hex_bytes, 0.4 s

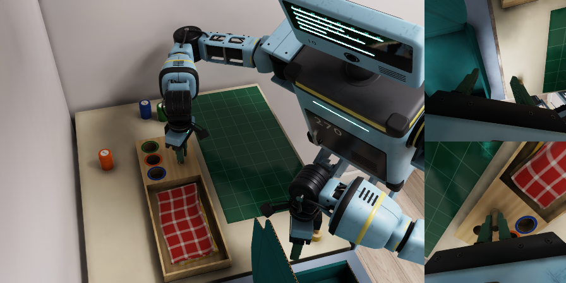R -87 996 980, 0 100 1, -38 1 -93, 13. L 209 936 625, -1 100 0, 15 0 99, 69. Base. Camera 1066, 0 69 72, 100 -1 0

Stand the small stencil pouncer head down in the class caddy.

800800800800800800BEE8008008008008008005E6800800800
